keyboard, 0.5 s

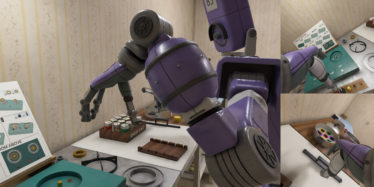R 112 361 1341, 0 100 0, 29 0 96, 37, tips 15 10 124, 15 82 125, 6 43 74, -10 40 66. L -69 146 499, 0 100 0, 93 0 -36, 96, tips 15 12 123, 21 -106 124, 4 -106 125, -13 -107 122. Base. Camera 1292, 0 17 98, 100 1 0

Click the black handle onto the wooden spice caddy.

R> d21 f22 w11 e7
